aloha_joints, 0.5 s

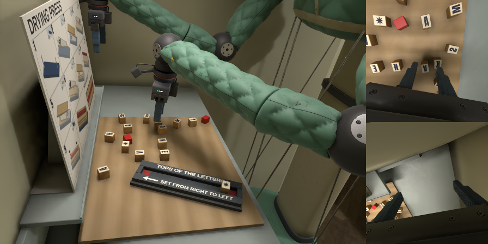R joints 31 -10 -1 85 -9 -116 2, 852 -123 214, 0 0 -100, 0 -100 0, 110. L joints 28 37 -55 109 40 -91 44, 631 143 83, 7 -2 -100, -19 -98 1, 41. Torso joints 945. Camera 663 857 487, -13 -85 -51, -99 9 11
[0.489, 0.639, -0.964, 1.907, 0.706, -1.587, 0.771, 0.37, 0.549, -0.180, -0.011, 1.481, -0.166, -2.026, 0.030, 1.00, 0.945]

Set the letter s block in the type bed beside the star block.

[0.566, 0.494, -1.000, 1.756, 0.720, -1.658, 0.792, 0.37, 0.547, -0.182, -0.013, 1.485, -0.167, -2.027, 0.031, 1.00, 0.945]
